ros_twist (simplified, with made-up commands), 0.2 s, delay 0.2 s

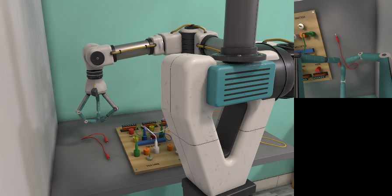R 555 128 108, 0 0 -100, 73 69 0, 19, tips 0 -16 165, 14 8 165, -13 8 165. Base. Camera -316 320 516, 86 -40 -31, -43 -90 -1

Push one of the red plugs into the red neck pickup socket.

twist: {linear: {x: -0.076, y: -0.008, z: -0.025}, angular: {x: 0.02, y: 0.03, z: 1.09}}
gripper: {position: 0.025}
thumb: {thumb_x: 0.000, thumb_y: -0.016, thumb_z: 0.010}
index: {index_x: 0.013, index_y: 0.008, index_z: 0.010}
middle: {middle_x: -0.018, middle_y: 0.008, middle_z: 0.010}
cmd_vel: {linear: {x: 0.000, y: 0.000}, angular: {z: 0.00}}
